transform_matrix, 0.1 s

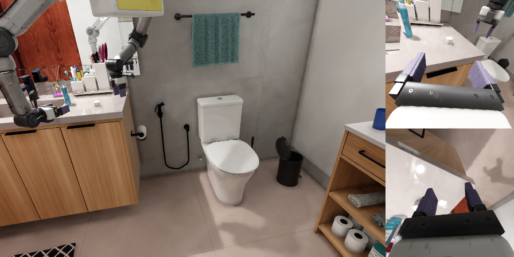R 201 7 1014, 0 0 -100, -100 8 0, 60. L 252 348 1019, 38 -92 -5, -92 -38 0, 94. Base. Camera -948 756 1385, 55 -71 -44, -80 -60 -3
right matrix: -0.077 -0.997 0.000 0.201 -0.997 0.077 0.004 0.007 -0.003 0.000 -1.000 1.014; gripper: 0.060
left matrix: 0.021 -0.924 0.381 0.252 -0.044 -0.381 -0.923 0.348 0.999 0.003 -0.049 1.019; gripper: 0.094
base: 0.000 0.000 0.000

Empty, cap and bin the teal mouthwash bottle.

right matrix: -0.077 -0.997 0.001 0.202 -0.997 0.077 0.002 0.006 -0.002 -0.001 -1.000 1.014
left matrix: 0.021 -0.924 0.381 0.252 -0.044 -0.382 -0.923 0.347 0.999 0.003 -0.049 1.018
base: 0.032 0.035 -0.127
